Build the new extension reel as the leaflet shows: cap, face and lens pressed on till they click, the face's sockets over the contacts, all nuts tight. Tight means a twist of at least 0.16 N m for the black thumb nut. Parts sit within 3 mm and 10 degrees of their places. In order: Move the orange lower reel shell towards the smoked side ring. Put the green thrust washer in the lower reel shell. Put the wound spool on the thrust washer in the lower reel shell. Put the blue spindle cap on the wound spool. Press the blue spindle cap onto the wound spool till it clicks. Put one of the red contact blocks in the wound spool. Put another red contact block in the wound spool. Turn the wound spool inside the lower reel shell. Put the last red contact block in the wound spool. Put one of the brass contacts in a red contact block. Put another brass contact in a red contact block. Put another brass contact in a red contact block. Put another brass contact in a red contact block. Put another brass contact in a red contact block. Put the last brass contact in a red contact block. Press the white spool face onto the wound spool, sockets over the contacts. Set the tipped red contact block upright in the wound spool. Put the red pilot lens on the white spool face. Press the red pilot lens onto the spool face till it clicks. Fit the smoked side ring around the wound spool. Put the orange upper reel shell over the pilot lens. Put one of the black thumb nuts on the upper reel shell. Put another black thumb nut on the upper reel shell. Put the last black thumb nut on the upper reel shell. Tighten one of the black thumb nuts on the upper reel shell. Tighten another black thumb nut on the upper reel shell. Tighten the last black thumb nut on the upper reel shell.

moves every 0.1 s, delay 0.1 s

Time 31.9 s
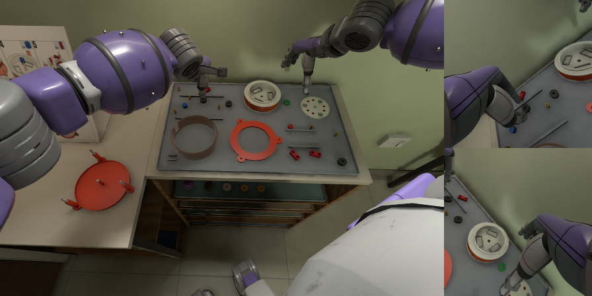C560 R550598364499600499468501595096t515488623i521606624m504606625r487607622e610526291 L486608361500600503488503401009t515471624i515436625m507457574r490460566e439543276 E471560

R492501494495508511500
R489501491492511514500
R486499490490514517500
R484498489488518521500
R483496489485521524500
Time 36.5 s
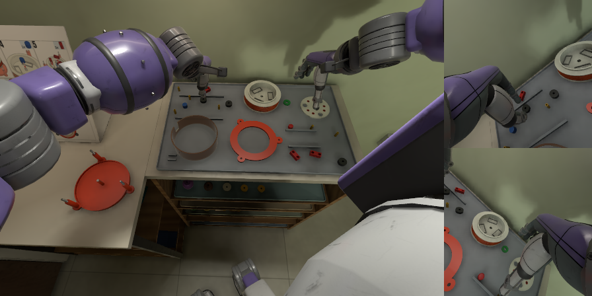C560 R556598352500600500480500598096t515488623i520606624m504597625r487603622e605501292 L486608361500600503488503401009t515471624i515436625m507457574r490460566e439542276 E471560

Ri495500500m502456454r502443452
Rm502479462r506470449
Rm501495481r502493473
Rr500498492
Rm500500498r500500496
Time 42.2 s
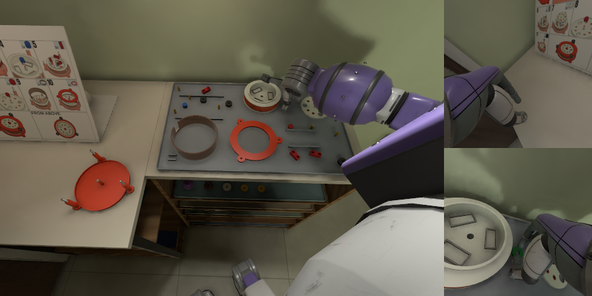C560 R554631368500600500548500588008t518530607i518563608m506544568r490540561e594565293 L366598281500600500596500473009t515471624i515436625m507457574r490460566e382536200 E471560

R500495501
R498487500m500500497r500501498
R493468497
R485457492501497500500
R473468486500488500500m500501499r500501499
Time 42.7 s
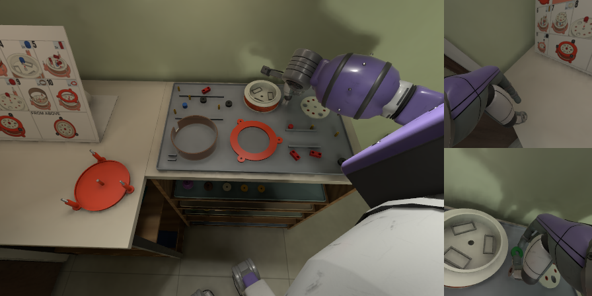C560 R551620367500600501547499588008t518530607i518563608m506544565r490541558e596561294 L366598281500600500596500473009t515471624i515436625m507457574r490460566e382536200 E471560

R461485479500479500500
R452495475499475500500e497501502
R446496471499474500500
R444494471500475501500
R444495470500475501500
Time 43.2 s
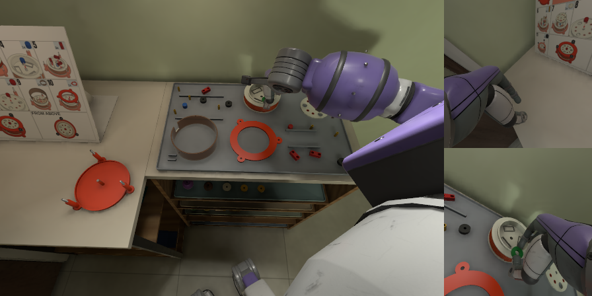C560 R527615354500600500508499600009t518530607i518563608m506545564r490542557e593563296 L366598281500600500596500473009t515471624i515436625m507457574r490460566e382536200 E471560

R443495470500475501500
R443495470499475500500
R443495471499474500500e474515510
R443495470500474500500e472513511
R445496471500475501500
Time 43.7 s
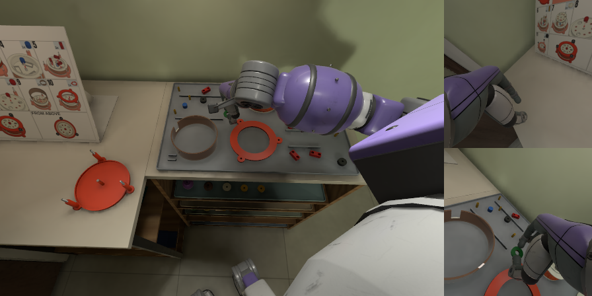C560 R498612339501600500464500593009t518530607i518563608m506545564r490542557e581571300 L366598281500600500596500473009t515471624i515436625m507457574r490460566e382536200 E471560

R445496471500475501500
R445498471500475501500
R443500469499475500500t499503499r500501500
R443501469499475500500
R444501471500475500500e458505509
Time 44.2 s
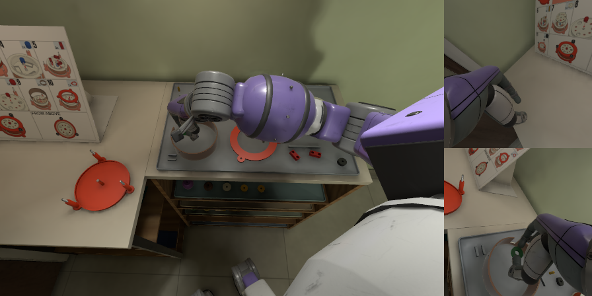C560 R469611323501600500427500569009t518530607i518562608m506545564r490543557e561578303 L366598281500600500596500473009t515471624i515436625m507457574r490460566e382536200 E471560

R444501470500474501500e457502509
R445500471500475501500e455500506
R445501470500476501500e453499503
R443501470500475501500
R443502470499475500500
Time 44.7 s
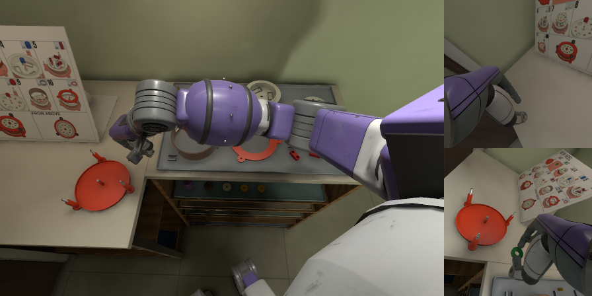C560 R440612308500600501405500530009t517530607i518562608m506545564r490543557e537578306 L366598281500600500596500473009t515471624i515436625m507457574r490460566e382536200 E471560

R446501472499476500500
R451504474500478501500
R462506480500483501500
R480505489500491501500
R494502497
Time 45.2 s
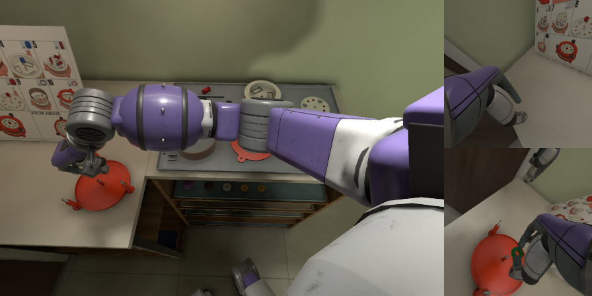C560 R419613296500600501400500497009t517530607i518562608m506545564r490543557e517574304 L366598281500600500596500473009t515471624i515436625m507457574r490460566e382536200 E471560

hold
hold
R500501502491500499500
R500503503484500497500
R500508503486500498500
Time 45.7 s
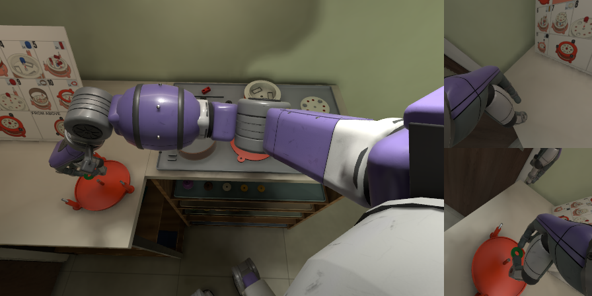C560 R419614297502599490400501497009t517530607i518562608m506545564r490543557e516574304 L366598281500600500596500473009t515471624i515436625m507457574r490460566e382536200 E471560

R500514501494500499500
R501518500 L500500500
R500517500
R500514500
R500509500
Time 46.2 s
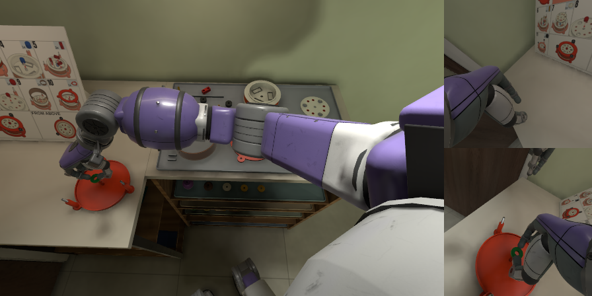C560 R419622296503599484400502497009t517530607i518562608m506545564r490543557e516576302 L366598281500600500596500473009t515471624i515436625m507457574r490460566e382536200 E471560

R500505500
R499502501
R499502501
R499503501
R499508500
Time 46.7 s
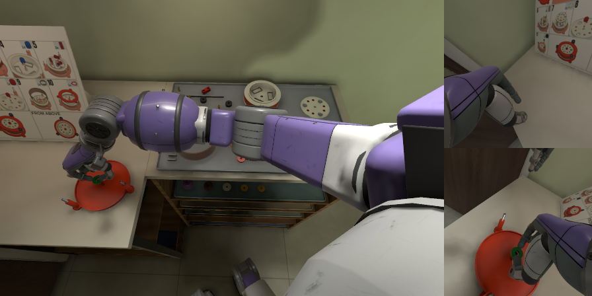C560 R419624297503599484400502497009t517530607i518562608m506545564r490543557e516576301 L366598281500600500596500473009t515471624i515436625m507457574r490460566e382536200 E471560

R500513500
R500516499
R500515500
R500510500
R501504500
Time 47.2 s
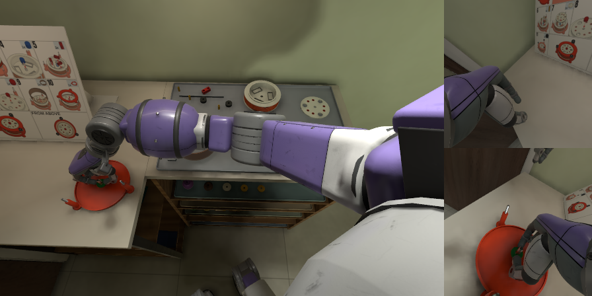C560 R419630297503599484400502497009t517530607i518562608m506545564r490543557e515578299 L366598281500600500596500473009t515471624i515436625m507457574r490460566e382536200 E471560

hold
hold
Rt500502498i501496498
Rt500501499i500499499
Rt500499500i500501500
Rt500498500i500501500
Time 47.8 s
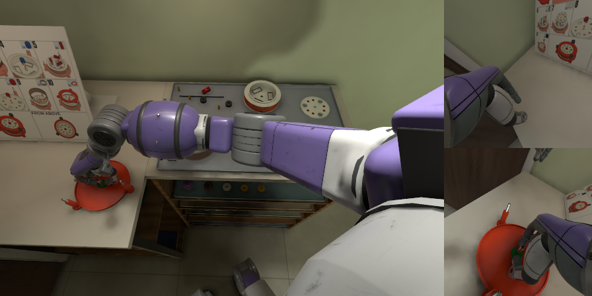C560 R419630297503599484400502497009t517530607i518563608m506545564r490543557e515578299 L366598281500600500596500473009t515471624i515436625m507457574r490460566e382536200 E471560

Rt500497500i500502500
Rt499494500i499507500m500499504r500499503
Rt500496500i499506500m500500506r500499505
Rm500500506r500499505
R500499500m500500506r500499505
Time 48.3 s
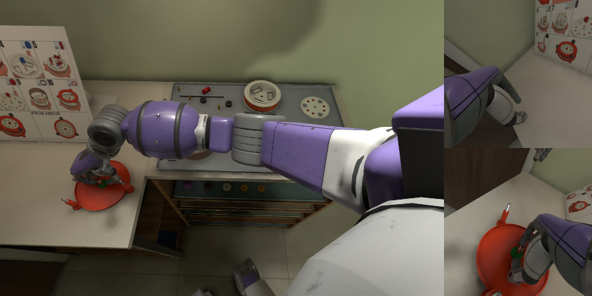C560 R419630297503599484400502497018t517524607i517569608m506544569r490542561e515578299 L366598281500600500596500473009t515471624i515436625m507457574r490460566e382536200 E471560

R500493500r500499504
R500485500
R500473500m500500501
R500463500e500488513
R500455500e499484515
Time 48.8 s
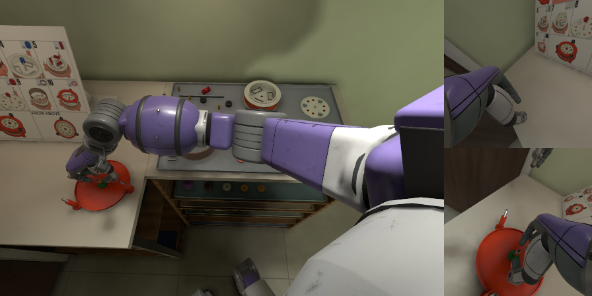C560 R419622297502599485400502497018t517524607i517570608m506544574r490541566e516575302 L366598281500600500596500473009t515471624i515436625m507457574r490460566e382536200 E471560

R500456500
R500471500
R500489500
hold
hold
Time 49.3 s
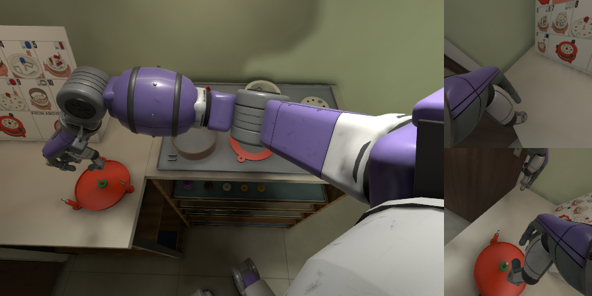C560 R419608297503599485400502497018t517524607i517570608m506544574r490541566e515571306 L366598281500600500596500473009t515471624i515436625m507457574r490460566e382536200 E471560

hold
Rt500496505i499508504m500501505r500499501
Rt500480513i499527507m498512524r500499513
Rt500461512i502547503m497546540r497523541
Rt498451497i505545495m498576528r496562546
Rt497461487i505528492m500572506r495588520
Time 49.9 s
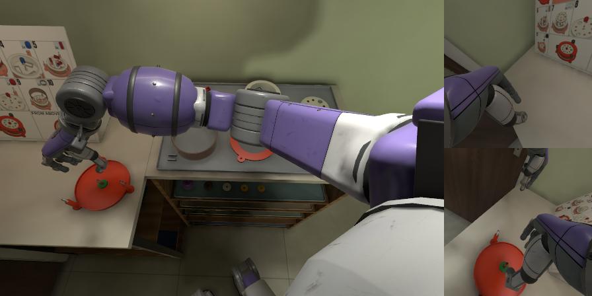C560 R419608297503599484400502497081t517494621i517608615m503572611r488550598e515571306 L366598281500600500596500473009t515471624i515436625m507457574r490460566e382536200 E471560

Rt497479486i503514494r500566496
Rt499493492
Rt500498497r502508494
R503500502t500503503i500498502m500497503r501497503
R519499513500502500500t500504505i500495504m500495504
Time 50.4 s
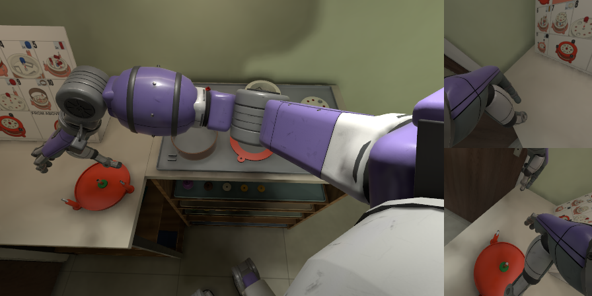C560 R419608297503599484400502497096t515464606i521630607m504630608r487630605e515571306 L366598281500600500596500473009t515471624i515436625m507457574r490460566e382536200 E471560

R538498525501504500500i500495504m500495504r500495504
R550498533502505500500t500503503i500495504m500495504r500495504
R551498533502505500500t500503503i500496504m500496504
R551499533502505500500t500504502i500497503
R551499533502505499500i500499500m500501500
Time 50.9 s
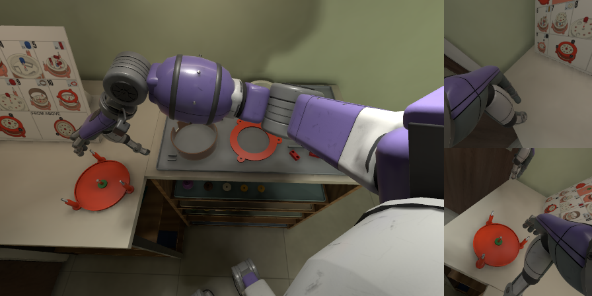C560 R439607310501599487400501504096t515470613i521622614m504622615r488622612e538572311 L366598281500600500596500473009t515471624i515436625m507457574r490460566e382536200 E471560

R552500534502505499500t500505502i500496502m500497501
R550499533501505500500t500499499i500499500m500499500
R550499533501505500500t500500501m500498500e547487501
R550499533502505500500t500508504i500495502m500496501e545484500
R552501534502505499500t501519509i500489505m500493503
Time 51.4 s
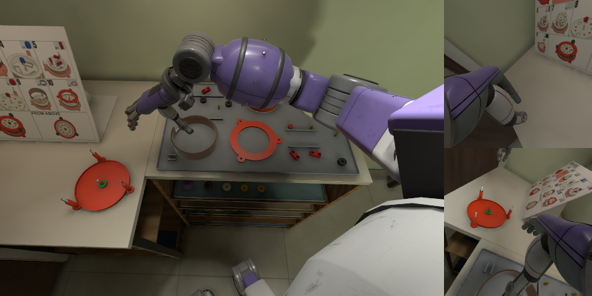C560 R465606327500600490401501513096t515473614i521620615m504620616r488622612e563567312 L366598281500600500596500473009t515471624i515436625m507457574r490460566e382536200 E471560

R551502533502505499500t501522508i499487505m500493502
R551504534502505499500t500491496i500506498m500505499
R551505534502505500500
R550506533502505500500
R550506533502505499500i500503498
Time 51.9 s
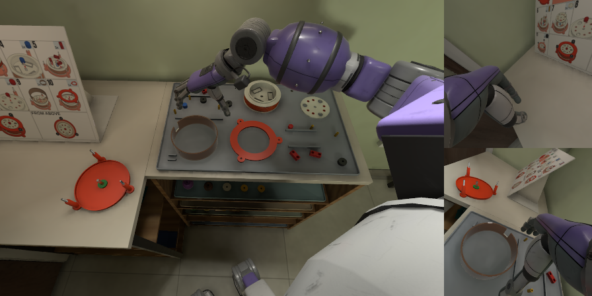C560 R491608345499600494402500522096t515475616i521619616m504621616r488622612e582559308 L366598281500600500596500473009t515471624i515436625m507457574r490460566e382536200 E471560

R550506533502505499500
R551506533502505499500t500500499
R551506533502505499500
R551506534502505500500
R547507531502505500500
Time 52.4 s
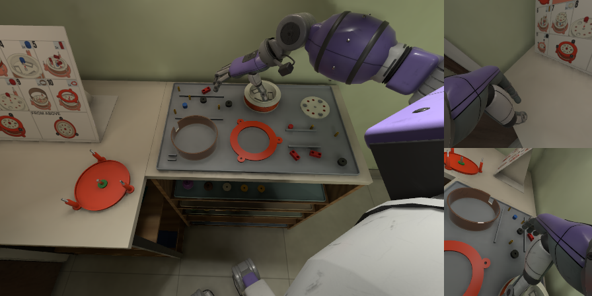C560 R517611362500600498405500531096t515473614i521621614m504621616r488622612e591553304 L366598281500600500596500473009t515471624i515436625m507457574r490460566e382536200 E471560

R543507528502505499500
R527505518
R511503507
hold
hold
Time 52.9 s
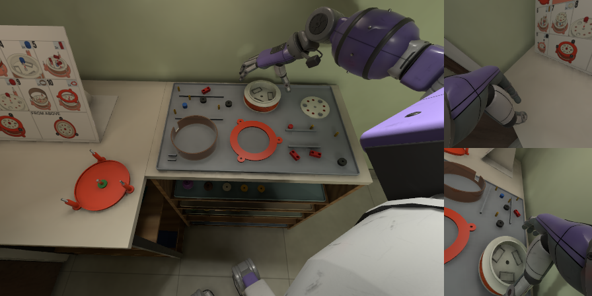C560 R532613372500600500406500535096t514473614i521621614m504621616r488622612e592553303 L366598281500600500596500473009t515471624i515436625m507457574r490460566e382536200 E471560

R500510500
R500520501e495506501
R499523500
R499516500
R500514499
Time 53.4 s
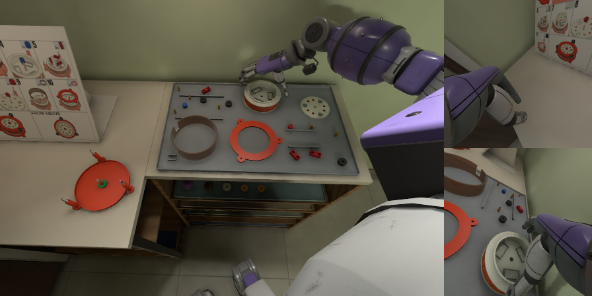C560 R532620372500600500406500535096t514473614i521621614m504621616r488622612e590556304 L366598281500600500596500473009t515471624i515436625m507457574r490460566e382536200 E471560

R500513500
R500508500
hold
hold
hold
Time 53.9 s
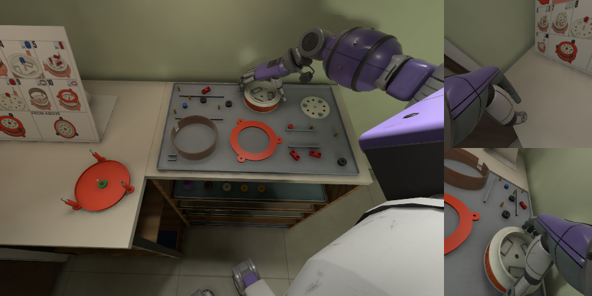C560 R532624372500600500407500535096t514473614i521621614m504621616r488622612e589557304 L366598281500600500596500473009t515471624i515436625m507457574r490460566e382536200 E471560

Rt501504503i500495504m500494504r500494504
Rt501511507i500490507m500488508r500489508
Rt501511507i500488508m500487508r500488508
Rt500506504i500494504m500494503r500494503
Rt500499498i500497501m500499499r500495502
Rt501507501i500492502m500497499
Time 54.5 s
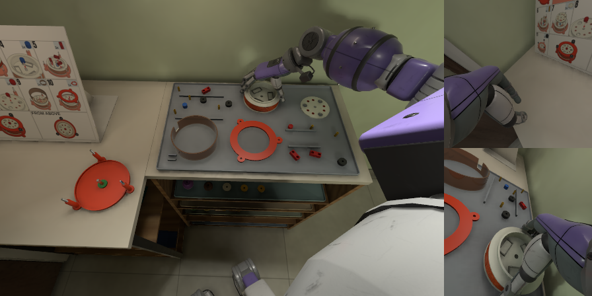C560 R532624372500600500406500535096t514478619i521614621m504612623r488609620e589557304 L366598281500600500596500473009t515471624i515436625m507457574r490460566e382536200 E471560

Rt501516504i500488503m500494501
Rt501519505i500488503m500493501
Rt500518505i499487504m500491502r500496501
Rt499516504r500495501
Ri499486505
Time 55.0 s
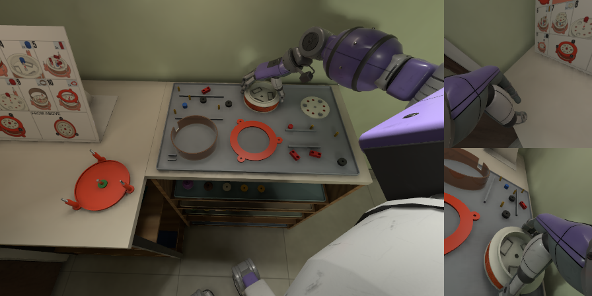C560 R532624372500600500406501535096t516482620i521612621m504611623r487607621e589557304 L366598281500600500596500473009t515471624i515436625m507457574r490460566e382536200 E471560

hold
R499500500
R499499500
R499496500
R500493500
R498480499t497515503m501490502
R493462496
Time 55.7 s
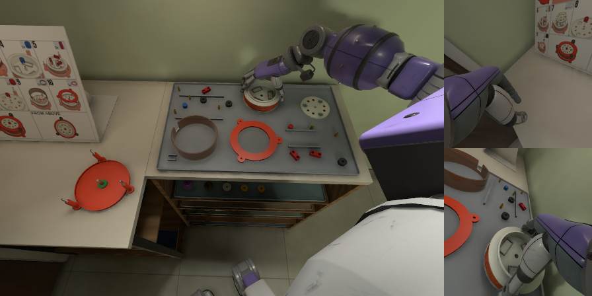C560 R531621371500600500406500535096t516483620i521612621m503612623r487608621e590556303 L366598281500600500596500473009t515471624i515436625m507457574r490460566e382536200 E471560

R481458488
R465472477500501500500
R453488468500502500500t496514503r501495501
R449493466500503501500
R449494465
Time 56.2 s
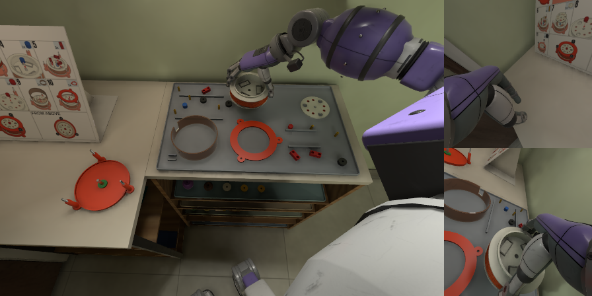C560 R514608360501600500407500538096t515482620i521612621m504612623r487608621e592552304 L366598281500600500596500473009t515471624i515436625m507457574r490460566e382536200 E471560

R449494465499502501500
R449494465499502500500
R449493466500502500500e474517509
R450494467500502501500e470518509
R450494467500502501500
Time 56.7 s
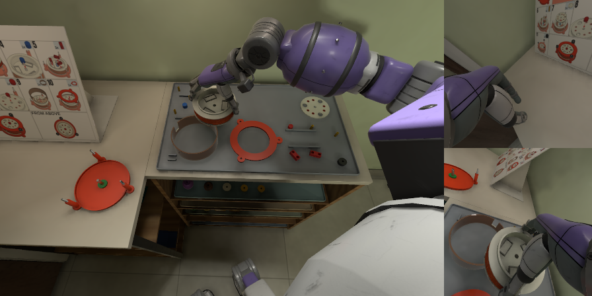C560 R488605343500600500409500541096t515482620i521612621m504611623r488608621e581561308 L366598281500600500596500473009t515471624i515436625m507457574r490460566e382536200 E471560

R449496465500502500500
R450497466500502500500
R449498466500502500500
R449500466500502500500
R449500466500502500500t496514503i498486504m502490502
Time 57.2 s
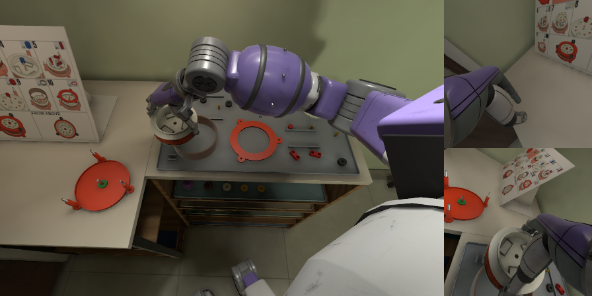C560 R462604325500600500411500545096t515482620i521612621m504611623r488608621e557572310 L366598281500600500596500473009t515471624i515436625m507457574r490460566e382536200 E471560

R450501465500502500500
R450500466500502500500e447510493
R449500465501502501500e446507491
R450500466501502501500
R450501466500502500500
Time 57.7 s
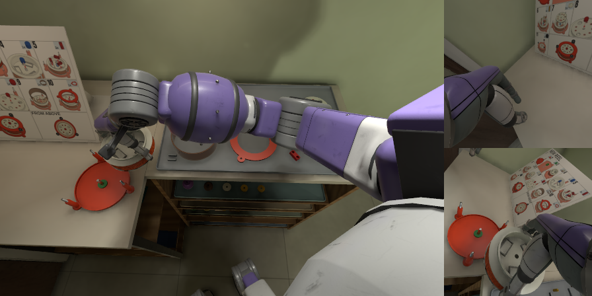C560 R437605307500600500413500549096t514482620i521612621m504611623r488608621e530578305 L366598281500600500596500473009t515471624i515436625m507457574r490460566e382536200 E471560

R452502468500502500500
R457506471
R470506479500501501500
R485503490t498513503i498487504r501494502
R497501498
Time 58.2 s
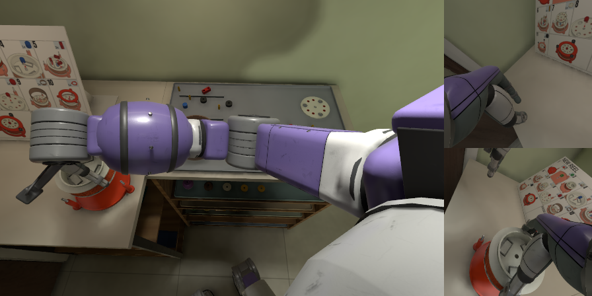C560 R419607295500600500414500551096t514482620i521612621m504611623r488608621e512578297 L366598281500600500596500473009t515471624i515436625m507457574r490460566e382536200 E471560

hold
Rm501490502r501493502
hold
R500501500
R500507500500501499500
R501514500
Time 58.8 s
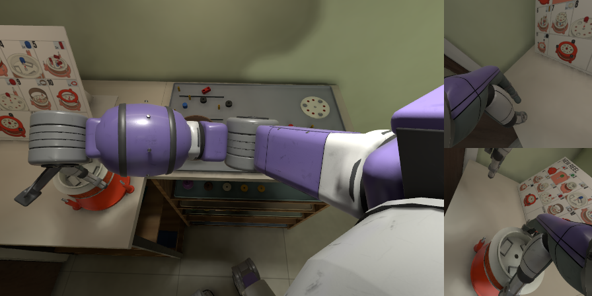C560 R419608295500600500414500551096t515482620i521612621m504611623r488607621e512578296 L366598281500600500596500473009t515471624i515436625m507457574r490460566e382536200 E471560

R501520499500501499500e503504497
R501521500r501492502e504504497
R500515500e503503498
R500510500
R500509500
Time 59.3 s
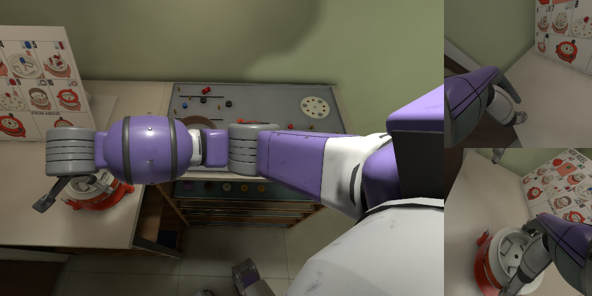C560 R419617295501600500414501552096t515482620i521611621m504611623r488607622e513580295 L366598281500600500596500473009t515471624i515436625m507457574r490460566e382536200 E471560

R500511500
R501513500
R500513500
R500508500
hold
